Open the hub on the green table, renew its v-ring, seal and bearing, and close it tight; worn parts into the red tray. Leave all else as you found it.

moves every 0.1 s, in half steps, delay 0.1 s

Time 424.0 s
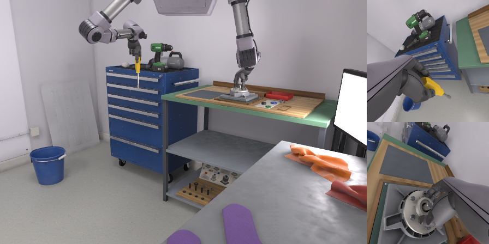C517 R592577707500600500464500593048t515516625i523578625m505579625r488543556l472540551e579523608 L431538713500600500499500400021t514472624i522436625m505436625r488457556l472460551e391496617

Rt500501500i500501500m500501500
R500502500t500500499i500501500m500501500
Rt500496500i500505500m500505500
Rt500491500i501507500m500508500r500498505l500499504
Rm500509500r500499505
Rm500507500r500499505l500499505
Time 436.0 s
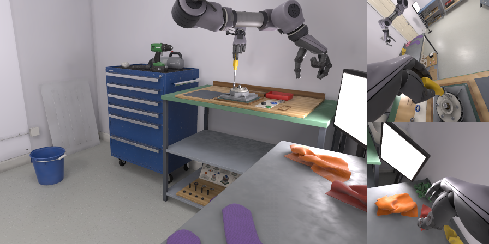C517 R613530502500600500600500497057t515510625i524583625m505583625r489540566l473538560e507480490 L583531703501600501520499598021t514473624i522437625m505436625r488457556l472460551e518474694

L498504499
L498508499
L496508498
L498506499
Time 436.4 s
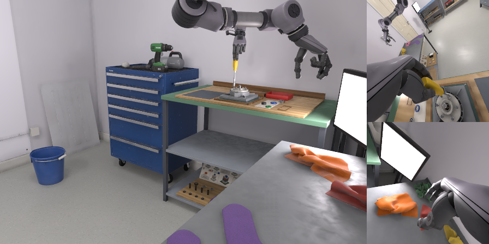C517 R613531502500600500600500497057t515510625i524583625m505583625r489540566l473538560e508480490 L582532703500600501520499598021t514473624i522437625m505436625r488457556l472460551e518474694

L500504500
hold
hold
hold
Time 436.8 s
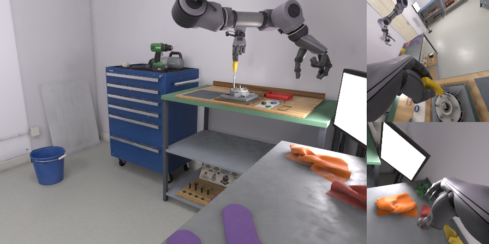C517 R613531502500600500600500497057t515510625i524583625m505583625r489540566l473538560e508480490 L582533703500600501520499598021t515473624i522437625m505436625r488457556l472460551e518475693

L500502500
hold
L500502500
hold
hold
L500502500
L500504500
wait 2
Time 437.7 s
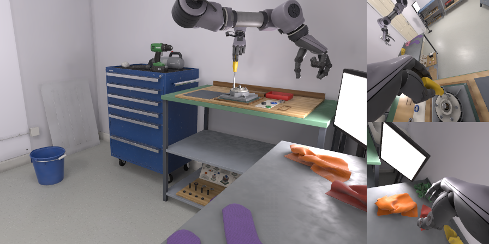C517 R613530502500600500600500497057t515510625i524583625m505583625r489540566l473538560e508480490 L582533703501600501520499598021t514473624i522437625m505436625r488457556l472460551e519475693

L498498499
L498494499
L502494501
hold
hold
